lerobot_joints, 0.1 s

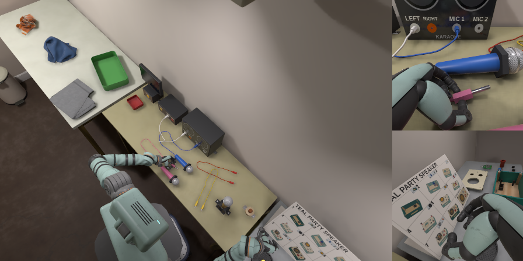R joints 35 13 8 121 40 -136 138, 534 -295 293, 66 30 -69, 26 -95 -17, 13, tips 14 21 90, 14 58 92, 5 36 63. L joints -21 53 -12 111 44 -25 77, 341 337 1, 26 -64 -72, -86 -49 13, 6, tips 15 -25 91, 15 -50 92, 5 -36 62. Torso joints 302. Base. Camera 136 -146 1464, 28 39 -88, 86 -50 6
{"right_j1.pos": 35.3, "right_j2.pos": 12.5, "right_j3.pos": 7.8, "right_j4.pos": 120.7, "right_j5.pos": 39.8, "right_j6.pos": -135.9, "right_j7.pos": 138.3, "right_grip.pos": 17, "right_thumb_x.pos": 14.2, "right_thumb_y.pos": 21.0, "right_thumb_z.pos": 90.5, "right_index_x.pos": 14.1, "right_index_y.pos": 57.7, "right_index_z.pos": 91.9, "right_middle_x.pos": 5.3, "right_middle_y.pos": 36.2, "right_middle_z.pos": 62.6, "left_j1.pos": -20.8, "left_j2.pos": 53.2, "left_j3.pos": -12.3, "left_j4.pos": 111.1, "left_j5.pos": 44.2, "left_j6.pos": -25.4, "left_j7.pos": 76.6, "left_grip.pos": 7, "left_thumb_x.pos": 14.5, "left_thumb_y.pos": -24.5, "left_thumb_z.pos": 90.7, "left_index_x.pos": 15.5, "left_index_y.pos": -50.1, "left_index_z.pos": 91.9, "left_middle_x.pos": 5.0, "left_middle_y.pos": -36.2, "left_middle_z.pos": 61.8, "t1.pos": 301.8, "forward.pos": 0.0, "left.pos": 0.0, "turn_left.pos": 0.0}

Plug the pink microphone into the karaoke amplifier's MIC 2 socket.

{"right_j1.pos": 35.3, "right_j2.pos": 12.5, "right_j3.pos": 7.8, "right_j4.pos": 120.7, "right_j5.pos": 39.8, "right_j6.pos": -135.9, "right_j7.pos": 138.3, "right_grip.pos": 17, "right_thumb_x.pos": 13.4, "right_thumb_y.pos": 20.6, "right_thumb_z.pos": 90.3, "right_index_x.pos": 14.1, "right_index_y.pos": 58.3, "right_index_z.pos": 92.4, "right_middle_x.pos": 5.3, "right_middle_y.pos": 36.2, "right_middle_z.pos": 61.9, "left_j1.pos": -20.8, "left_j2.pos": 53.0, "left_j3.pos": -12.4, "left_j4.pos": 110.9, "left_j5.pos": 44.1, "left_j6.pos": -25.3, "left_j7.pos": 76.5, "left_grip.pos": 0, "left_thumb_x.pos": 15.1, "left_thumb_y.pos": -30.7, "left_thumb_z.pos": 88.2, "left_index_x.pos": 16.0, "left_index_y.pos": -45.7, "left_index_z.pos": 89.3, "left_middle_x.pos": 5.0, "left_middle_y.pos": -36.2, "left_middle_z.pos": 59.8, "t1.pos": 301.7, "forward.pos": -0.1, "left.pos": 0.0, "turn_left.pos": 0.0}
